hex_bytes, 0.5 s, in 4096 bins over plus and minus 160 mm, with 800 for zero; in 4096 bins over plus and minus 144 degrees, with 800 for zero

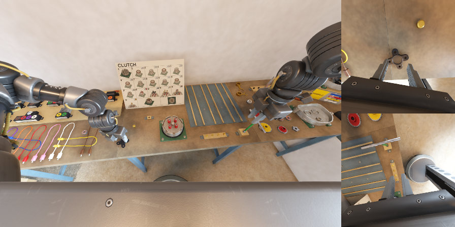R 346 397 260, 0 100 0, 12 0 -99, 18. L -278 596 253, 0 100 0, 98 0 -18, 50. Base. Head 0 54. Camera 639, 0 81 58, 100 0 0

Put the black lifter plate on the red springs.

800800800800800800D538037E19428007FE8C0C65800800800800800
